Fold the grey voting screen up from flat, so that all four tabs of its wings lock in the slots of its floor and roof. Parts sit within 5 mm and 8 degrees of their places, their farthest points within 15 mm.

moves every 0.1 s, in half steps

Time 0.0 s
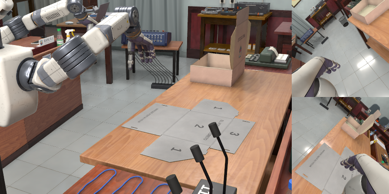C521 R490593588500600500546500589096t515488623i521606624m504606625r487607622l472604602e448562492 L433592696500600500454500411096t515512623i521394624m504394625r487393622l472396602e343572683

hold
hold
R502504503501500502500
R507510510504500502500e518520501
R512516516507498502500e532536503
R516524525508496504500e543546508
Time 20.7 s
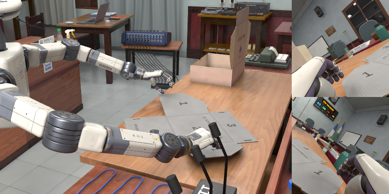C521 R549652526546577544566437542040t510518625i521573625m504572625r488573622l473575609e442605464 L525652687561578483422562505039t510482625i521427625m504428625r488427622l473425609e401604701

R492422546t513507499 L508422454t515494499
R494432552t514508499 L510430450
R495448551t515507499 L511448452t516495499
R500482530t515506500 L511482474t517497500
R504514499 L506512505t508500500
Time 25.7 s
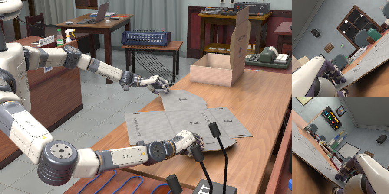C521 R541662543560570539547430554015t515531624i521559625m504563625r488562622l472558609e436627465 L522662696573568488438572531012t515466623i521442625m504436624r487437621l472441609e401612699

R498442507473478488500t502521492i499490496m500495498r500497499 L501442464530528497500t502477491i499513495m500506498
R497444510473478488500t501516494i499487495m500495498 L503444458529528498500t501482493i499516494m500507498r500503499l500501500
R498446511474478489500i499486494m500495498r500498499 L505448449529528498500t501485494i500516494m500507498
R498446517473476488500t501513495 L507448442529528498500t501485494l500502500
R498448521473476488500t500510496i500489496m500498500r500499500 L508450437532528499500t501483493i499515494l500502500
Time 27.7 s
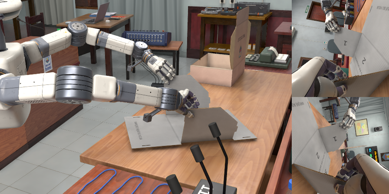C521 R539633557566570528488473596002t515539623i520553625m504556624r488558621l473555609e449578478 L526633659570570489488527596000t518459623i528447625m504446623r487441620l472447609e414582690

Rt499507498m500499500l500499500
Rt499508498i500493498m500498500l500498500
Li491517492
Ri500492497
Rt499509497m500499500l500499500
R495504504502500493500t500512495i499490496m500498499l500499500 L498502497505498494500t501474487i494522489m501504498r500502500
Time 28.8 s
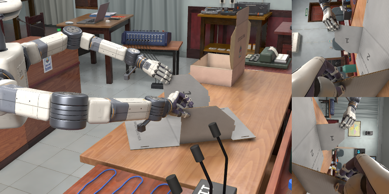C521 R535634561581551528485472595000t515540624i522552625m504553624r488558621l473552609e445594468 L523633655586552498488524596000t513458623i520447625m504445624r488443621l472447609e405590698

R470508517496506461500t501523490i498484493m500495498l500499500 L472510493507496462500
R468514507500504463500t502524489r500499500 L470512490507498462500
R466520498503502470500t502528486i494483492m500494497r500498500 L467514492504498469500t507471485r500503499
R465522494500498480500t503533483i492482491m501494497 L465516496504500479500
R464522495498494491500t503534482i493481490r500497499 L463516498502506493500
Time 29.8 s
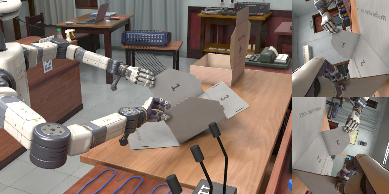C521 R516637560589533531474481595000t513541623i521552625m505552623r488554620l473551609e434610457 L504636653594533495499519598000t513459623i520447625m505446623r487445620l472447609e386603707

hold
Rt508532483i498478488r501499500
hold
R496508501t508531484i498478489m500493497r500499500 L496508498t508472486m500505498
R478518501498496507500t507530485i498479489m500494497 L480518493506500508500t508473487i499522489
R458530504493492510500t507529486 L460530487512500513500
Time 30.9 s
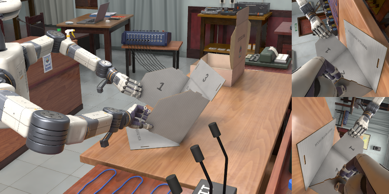C521 R499649563585547525475493597000t514540624i521551625m505552623r488553620l472552609e435601456 L488648647588547502495504600000t515459623i520448625m505447623r488446620l473448609e381595709

R458562524484514515500 L464564475506490518500m500502500
R467556522490514513500 L473556478504490515500t506475489i500519491
R474548519494512512500 L480548483502492513500
R482538513497508510500 L486538488500494510500
R490530507499504508500 L490530493499496508500
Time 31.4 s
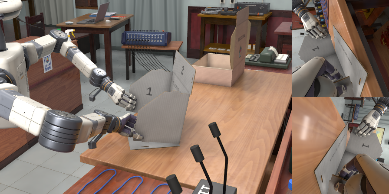C521 R491662567582556512486501599000t515540624i520552625m505552623r488553620l473551609e441604462 L481661642582556510488500599000t516459624i519447625m505446624r488446620l473447609e384595708

R495518504 L495518496
hold
Lt504476488l499502499
Rt506527487m500496499r500499500
hold
R499504498t507532484i499480490m500495498r500498499 L500504500t505471485i500522488m500504498
R497512500t507533483i499479489m500494497 L497512500t505470484r500502499
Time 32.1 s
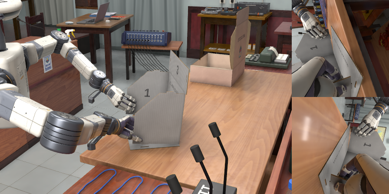C521 R490664568581557511486501599000t515540624i520552625m504552624r488553620l473551609e441605463 L480664642581557511487500599000t516459623i520447625m505446623r488446620l472447609e385596708

R497518500 L496518498t505469484i499523488m500505498l499502500
R496518501 L496518498i499523488
R497520500m500495498 L497518500m500504499r501501500
R498522501 L500522500
R500522500 L500522500
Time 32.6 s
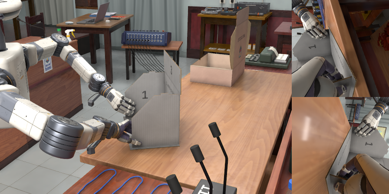C521 R489668567581557511486501599000t515539624i521551625m504552623r487552620l473551609e441609463 L480667641581557511487500599000t516460623i520448625m504447623r488446620l471448609e385600708

R500524500 L500524500
R500526500 L500524500l502502499
Rt506535481i498482491m501494497r501499500 Lt506466482i499519491m500506497
R501516502 L503514500
R503502500 L503502500
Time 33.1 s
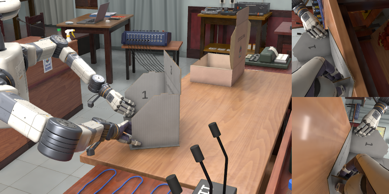C521 R489669567582556511486500599000t512540624i520551625m504552624r488553620l471552609e440610463 L479668641582556511487500599000t513459623i521448625m504447624r488446620l470447609e384601708

R503492500 L503492500
R501486502 L502486499
R501486502 L502486499
hold
L502496499
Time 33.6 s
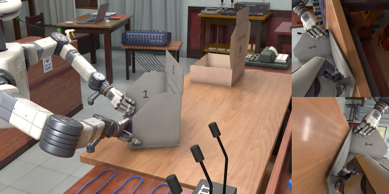C521 R489667567581558511486500599000t513540624i521552625m504552624r488553620l472552609e441607463 L479666641581558511487500599000t514459623i521447625m504447624r488446620l471447609e385598708

R501498502
hold
R500500500t505531484i499483492m500494497 L499500498t503474488i498516493m501505497l501502500
R498512501501500504500t504526488i499486493m500496498r500499500 L499506498t501491497i499505498m500502499r500501500l500501500
R500524500500502507500t503522491i499488495m500497499r499500500l501499500 L497512500t500501500i501499500m500499500r500499500l500499500
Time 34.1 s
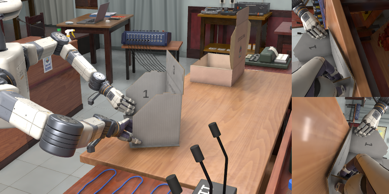C521 R489667567580558511486500599000t513540624i520552625m504552624r488553620l471552609e441607463 L480666641581558511487500599000t513460624i519447625m504446624r488446620l471447610e385598708

R500532500500502510500t503519493i500489496 L497508500t501503500i502497500m500497500r500496500l500498500
R501534502498500511500t503517493i501490496m500498499l500499500 L492494499t501504499i501495500m500495500r500494500l500496500
R502532499t505515494i501491496 L483464498493496500500t501516500i500483500m500483501r500488501l501484500
Rt507515495i500492497l501498499 L475438496487490502500t501531499i500472500m500478501r500476501l501472500
R500528497t506515495i500493497m500499500r500500501 L470424497485488504500t500532500i500474500m500474501r500470501l500473500
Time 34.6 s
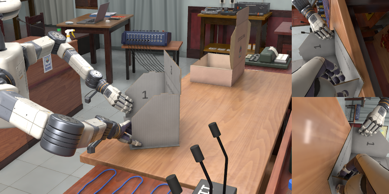C521 R489670568578561511486500599000t510538624i520551625m504552624r487553620l471551609e441608464 L476660641581558510484504599033t515478624i521429626m504430625r488431622l471430611e380596709

Rt506514496 L469422496486490505500t500520500i500480500m500482501r499479500l500478498
L477422492485488506500m500488500r499489500l501489498
Rt506514496i501494498r501499500 L488424487483484508500e472470503
L507426480483480510500l501498499e496480501
L522426473481478514500m500499500e520478493
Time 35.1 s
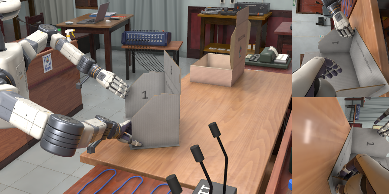C521 R489670568578561511486500599000t511538624i520551625m504552624r488553621l471551609e442608464 L470640638576564512471517594073t515498624i521410626m504410625r487409622l472408608e373587710

Rt505514496 L533426468479476516500e537476490
L535428466478476517500e544474485
L536426465478474517500
L538428467478474517500
L536426465478474517500
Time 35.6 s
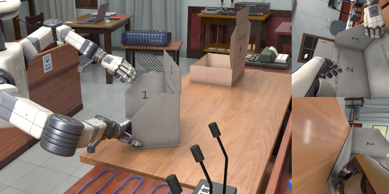C521 R489670568578561511486499599000t511538624i520550625m504552624r488553621l472551609e442608464 L477622630563576514449528581073t515498624i521410626m504410625r487409622l473410609e384578706

L538428467478474517500
L538428467478474517500e542442463
L539428468479474516500
L538428467480474517500
L538428467480474517500
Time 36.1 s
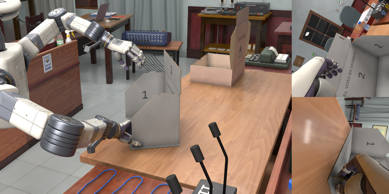C521 R489670568578561511486499599000t511538624i520550625m504552624r488553621l472551609e442608464 L484605622550586511430533563073t515498624i521410626m504410625r487409622l473410609e395565697

L541434465479476516500
L547440463479476516500
L561456455485478516500e554456435
L577470445489480516500e565460419
L589484436492482516500e573472408
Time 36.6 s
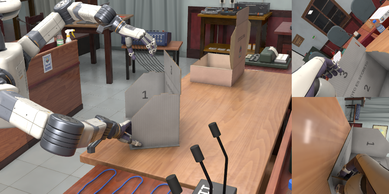C521 R489670568578561511486500599000t511538624i520550625m504552624r488553621l472551609e442608464 L497589610534594505413529540073t515498624i521410626m504410625r487409622l473410609e408554682

L595492434494484515500e576484401
L595496434494484515500
L595496434492484513500
L586506441494484512500
L573518451496488508500
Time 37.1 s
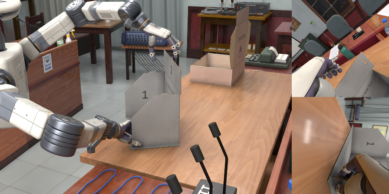C521 R489670568578561511486499599000t511538624i520550625m504552624r488553621l472551609e442608464 L518588594520598503405519525073t515498624i521410626m504410625r487409622l473410609e426553656

L547538470496492505500
L522554486e516514481
L486544495500498500500e494498512
L455526493e482484529
L438516494e475478536
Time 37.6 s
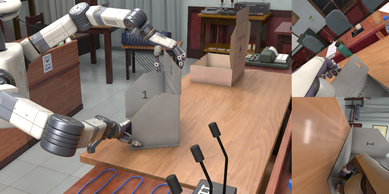C521 R489670568578561511486499599000t511538624i520550625m504552624r488553621l472551609e441608464 L519596588518598502404517522073t515498624i521409626m504410625r487409622l473410609e429555652

L438520494e476480531
L461518494i500503500
Li500506500
L502508499i500508500
hold
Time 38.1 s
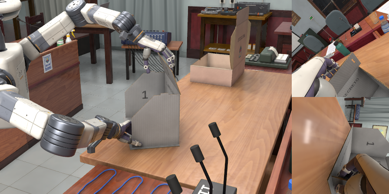C521 R489670568578561511486499599000t511538624i520550625m504552624r488553621l472551609e442608464 L511598588519598502404518521076t515498624i521405624m504409625r487409622l473410609e426552656

Li500509501
Li500509501
L494510499i501510501
L480520497i501511501
L468534497
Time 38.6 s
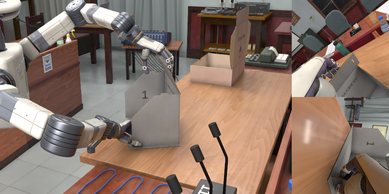C521 R489670568578561511486499599000t511538624i520550625m504552624r488553621l472551609e442608464 L509599587518598502404518521075t515498624i521407625m504409625r487409622l473409609e425552657

L459546495i500511501
L460558497
L468570497e500506510
R502526496 L480568500
R502524496 L493558500
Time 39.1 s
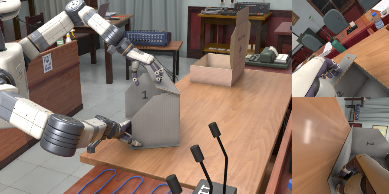C521 R489670568578561511486499599000t511538624i520551625m504552624r488553621l472551609e442608464 L499612586519598502404518522072t515498624i522411625m504409625r487409622l473409609e424553661

R502520496 L501556502
R500516497 L504562502i499505501
R500512497 L504556502
R500510497 Li500502501
R502508499 L508534504e506504491
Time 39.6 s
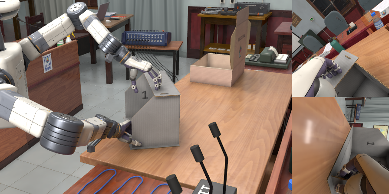C521 R489669568578562511486500599000t512538624i521551625m504553624r488553621l472551609e442607464 L498618586523597500405522522073t515498624i520411626m504408625r487409622l473409609e426557662

L510510503i501503501e500492490
L510486503e496486491
R500508497 L507466502e494482492
L506460501i500499500e492482493
Li500496499
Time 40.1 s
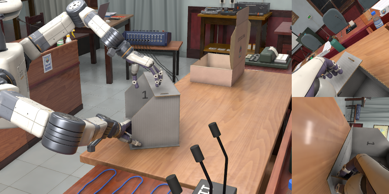C521 R489669568577563511486500599000t512538624i521551625m504553624r488553621l472551609e442606464 L499612586518598502404517522071t515498624i521414626m504409625r487409622l473409609e424553661

Li500496499
hold
hold
R500506497t503509497i499495498m500499499l500499500 L497488500
R500502497t501503499i500498499m500499500l500499500 L492476499
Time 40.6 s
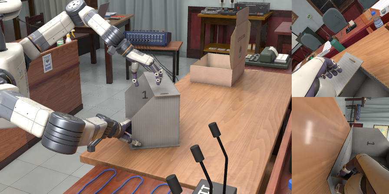C521 R489669568577563511486500599000t512538624i521551625m504553624r488553621l472551609e442606464 L499611586518598503404517522073t515498624i521410626m504409625r487409622l473409609e424552660

R500498497t500499500i500501500m500501500r500501500l500501500 L480466497
R500494497t500497500i500503500m500503500r500504500l499504500 L470466497
R493488498t500495500i500505500m500506500r500506500l498508501 L459466495
R480480497t502484500i500518500m500513501r500514500l499519500 L451468494e474472509
R456468495t502483500m500517501r500518500l500521500e491478484 L448478494e476474508
